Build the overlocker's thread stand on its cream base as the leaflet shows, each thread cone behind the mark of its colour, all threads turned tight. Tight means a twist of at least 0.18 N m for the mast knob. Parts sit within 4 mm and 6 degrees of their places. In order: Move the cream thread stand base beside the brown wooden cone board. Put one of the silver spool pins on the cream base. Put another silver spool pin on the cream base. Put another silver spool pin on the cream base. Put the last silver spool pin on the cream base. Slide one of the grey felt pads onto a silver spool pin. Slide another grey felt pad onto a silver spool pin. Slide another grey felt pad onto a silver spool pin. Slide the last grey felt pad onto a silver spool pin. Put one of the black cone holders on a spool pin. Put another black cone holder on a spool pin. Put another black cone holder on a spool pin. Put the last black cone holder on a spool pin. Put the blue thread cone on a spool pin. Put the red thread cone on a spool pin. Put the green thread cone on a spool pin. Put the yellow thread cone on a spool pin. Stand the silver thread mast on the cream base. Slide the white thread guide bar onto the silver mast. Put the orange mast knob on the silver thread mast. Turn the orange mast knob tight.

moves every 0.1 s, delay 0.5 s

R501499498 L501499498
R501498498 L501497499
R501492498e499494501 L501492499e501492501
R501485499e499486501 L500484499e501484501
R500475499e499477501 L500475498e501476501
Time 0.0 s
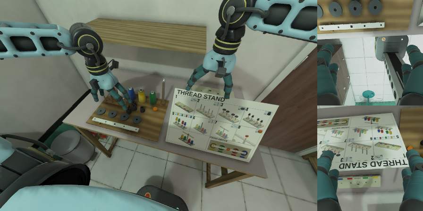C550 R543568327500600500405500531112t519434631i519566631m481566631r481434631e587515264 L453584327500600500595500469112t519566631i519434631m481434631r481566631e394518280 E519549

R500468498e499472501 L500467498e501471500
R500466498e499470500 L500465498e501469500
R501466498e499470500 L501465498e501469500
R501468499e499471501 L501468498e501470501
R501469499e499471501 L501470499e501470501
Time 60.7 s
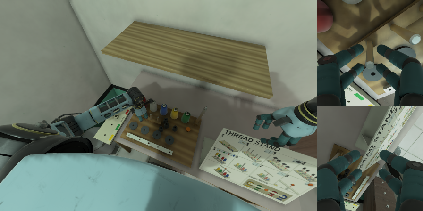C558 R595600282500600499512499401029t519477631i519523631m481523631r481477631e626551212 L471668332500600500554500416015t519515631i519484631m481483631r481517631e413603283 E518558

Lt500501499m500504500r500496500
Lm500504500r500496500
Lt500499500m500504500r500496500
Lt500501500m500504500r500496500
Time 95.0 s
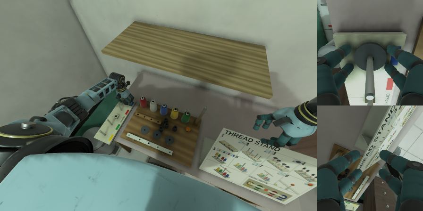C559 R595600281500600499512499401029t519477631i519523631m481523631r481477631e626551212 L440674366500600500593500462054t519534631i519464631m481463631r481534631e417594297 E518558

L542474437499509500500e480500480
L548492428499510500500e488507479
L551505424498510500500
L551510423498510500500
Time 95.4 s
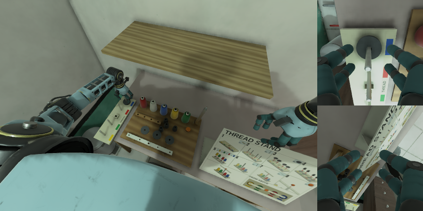C559 R595600281500600499512499401029t519477631i519523631m481523631r481477631e626551212 L442659364501600501592500462054t519535631i519465631m481465631r481535631e408590295 E518558

L551514423499510499500
L550517425499510499500
L544527433499509499500
L537538445499508499500
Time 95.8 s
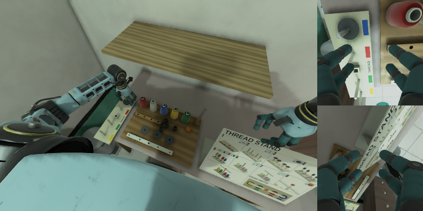C558 R595600282500600499512499401029t519477631i519523631m481523631r481477631e626551212 L454651347500600501589501454057t519537631i519463631m481463631r481537631e403591288 E518558

L525543463
L514541478e514517488
L506529489
hold
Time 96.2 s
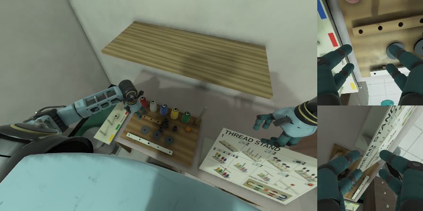C558 R595600282500600499512499401029t519477631i519523631m481523631r481477631e626551212 L469655325500600501583501444057t519537631i519463631m481463631r481537631e405596284 E518558

hold
hold
hold
hold
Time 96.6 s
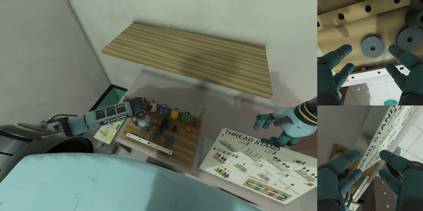C558 R595600282500600499512499401029t519477631i519523631m481523631r481477631e626551213 L477668313500600500580500440057t519537631i519463631m481463631r481537631e409602280 E518558

hold
L499500500
hold
L499500500
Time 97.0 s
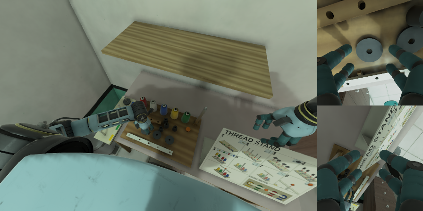C558 R595600282500600499512499401029t519477631i519523631m481523631r481477631e626551213 L477670313501600500580499440057t519537631i519463631m481463631r481537631e409603280 E518558

L499500500
hold
hold
L499508499
L499517499
L499522499
L499521499
L499514499
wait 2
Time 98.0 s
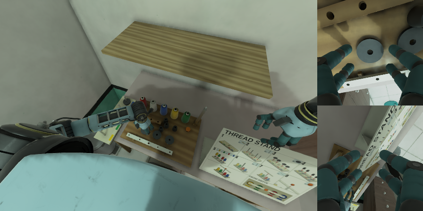C558 R595600282500600499512499401029t519477631i519523631m481523631r481477631e626551213 L477672313500600500580500440057t519537631i519463631m481463631r481537631e410603280 E518558

Lt500495500i500505500m500505500r500495500
hold
Lt500495500r500495500
Lt500495500i500505500m500505500r500495500
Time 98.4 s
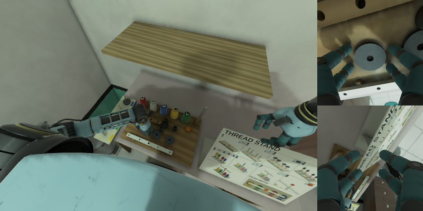C558 R595600282500600499512499401029t519477631i519523631m481523631r481477631e626551212 L477678313500600500580499440057t519537631i519463631m481463631r481537631e411604279 E518558

Lt500495500i500505500m500505500r500495500
Lt500495500i500505500m500505500r500495500
Lt500495500i500505500m500505500r500495500
Lt500495500i500505500m500505500r500495500
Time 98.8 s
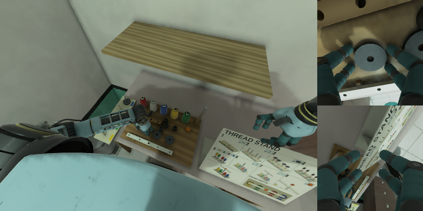C558 R595600282500600499512499401029t519477631i519523631m481523631r481477631e626551213 L477678313500600500580500440050t519532631i519467631m481466631r481533631e411604279 E518558

Lt499500500i500501500m500505500r500499500
Lt500498500i500506499m500505499r500496499
Lt500495499i500511498m500510498r500491498
Lt500491497i500515496m500515496r500486496
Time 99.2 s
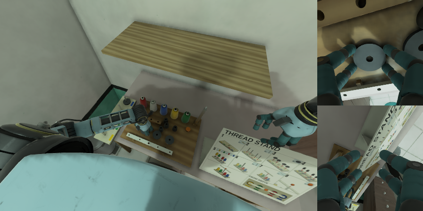C558 R595600282500600499512499401029t519477631i519523631m481523631r481477631e626551213 L477678313500600500580500440040t519527631i519470631m481470631r481528631e411604279 E518558

Lm500514497
Lt500492498
hold
hold
L495490503
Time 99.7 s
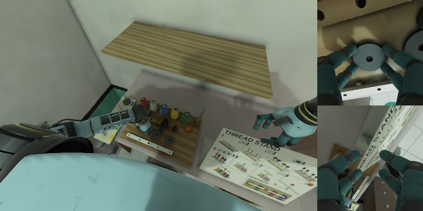C558 R595600282500600499512499401029t519477631i519523631m481523631r481477631e626551213 L477678313500600500580500440036t519525630i519472631m481472631r481526631e411604279 E518558

L489480508500498500500
L476471520500495500500
L463468530500492500500
L453467539500489500500
L447467543500488500500e473472506
L445466545500488500500e475472505
L445466545500487500500
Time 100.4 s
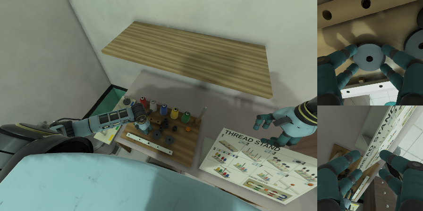C558 R595600282500600499512499401029t519477631i519523631m481523631r481477631e626551213 L475673315500600500581500441036t519525630i519472631m481472631r481526631e408602280 E518558

L445466545500487500500
L445467545500487500500
L446472544500488500500
L449479540500489501500
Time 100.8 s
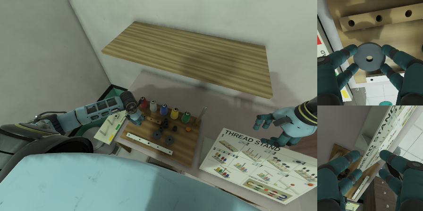C558 R595600282500600499512499401029t519477631i519523631m481523631r481477631e626551212 L460664327501600500587499451036t519525630i519472631m481472631r481526631e400593282 E518558

L462494530500492501500
L476508518
L489512508
L495509503501499500500
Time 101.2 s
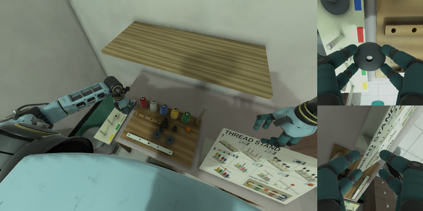C558 R595600282500600499512499401029t519477631i519523631m481523631r481477631e626551212 L443654341501600500593499463036t519525630i519472631m481472631r481526631e394585284 E518558

L499504500501499500500
L499501499
hold
hold
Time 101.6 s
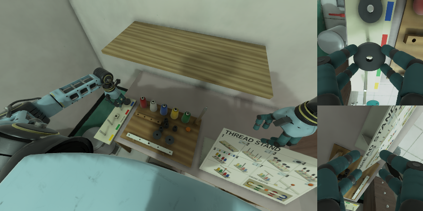C559 R595600282500600499512499401029t519477631i519523631m481523631r481477631e626551212 L434653349501600499595499470036t519525630i519472631m481472631r481526631e394583285 E518558

L501502498
L501504498
L501506498
L501506498
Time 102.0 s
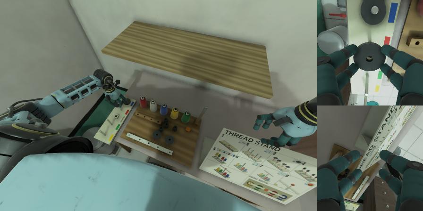C558 R595600282500600499512499401029t519477631i519523631m481523631r481477631e626551212 L433655349501600500596499471036t519525630i519472631m481472631r481526631e394584285 E518558

L500504499
L500502499
hold
hold
hold
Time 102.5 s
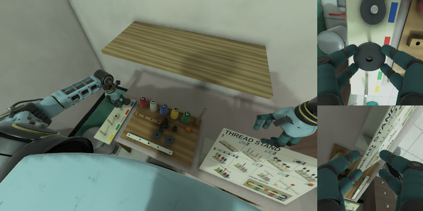C558 R595600282500600499512499401029t519477631i519523631m481523631r481477631e626551212 L433656349501600500596499471036t519525630i519472631m481472631r481526631e395584285 E518558

hold
hold
L500499498
hold
hold
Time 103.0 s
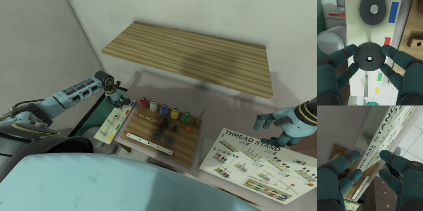C559 R595600282500600499512499401029t519477631i519523631m481523631r481477631e626551212 L434657349501600500596499471036t519525630i519472631m481472631r481526631e395585285 E518558

hold
L500511499
L500523499
L500536499
L500543499
L500540499
L500533498t500494499i500510498m500509498r500490498
L500521499t500498499i500503499m500503499r500497499
Lt500501500i500499500m500499500r500501500
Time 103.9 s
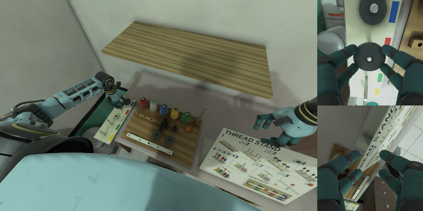C558 R595600282500600499512499401029t519477631i519523631m481523631r481477631e626551212 L434659349501600500596499471036t519525630i519472631m481472631r481526631e396586285 E518558

Lt500503500i500497500m500497500r500503500
Lt500505500i500495500m500495500r500505500
Lt500508500i500493500m500493500r500507500
Li500493500m500493500
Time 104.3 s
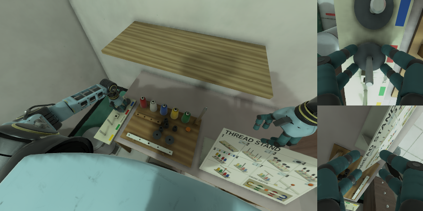C559 R595600282500600499512499401029t519477631i519523631m481523631r481477631e626551212 L434673349501600499596499471037t519525631i519472631m481472631r481526631e400591285 E518558

L499500499t500503500i500493500m500494500r500503500
Lm500495500
hold
hold
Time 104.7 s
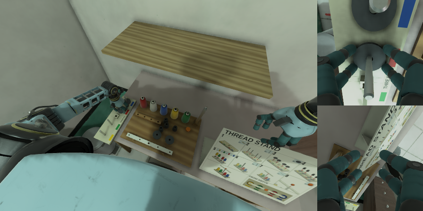C558 R595600282500600499512499401029t519477631i519523631m481523631r481477631e626551213 L434674349500600500596500471044t519529631i519469631m481469631r481530631e401592285 E518558

L499486499i500499501m500499501e496497498
L500470499m500501501e491491498
L503450497500501500500i500503500m500504500
L510438493500502500500t500503501i500501500m500501500r500503501
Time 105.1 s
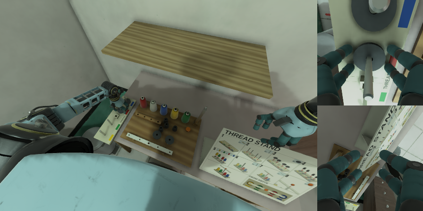C558 R595600282500600499512499401029t519477631i519523631m481523631r481477631e626551212 L434674349500600500596500471055t519534631i519463631m481463631r481534631e401592285 E518558

L525441481500504500500r500503501
L541452470500506500500r500503500
L555473459499509500500
L563492454499510500500
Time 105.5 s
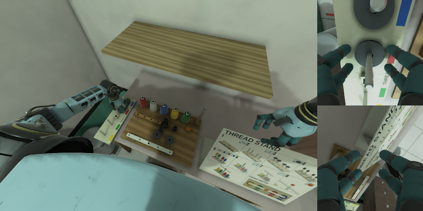C559 R595600282500600499512499401029t519477631i519523631m481523631r481477631e626551212 L434668349500600500596500470055t519534631i519462631m481463631r481534631e398590284 E518558

L568506451499511500500
L570513451499511499500e528533500
L570515450500511499500e534536499
L570515450500511499500
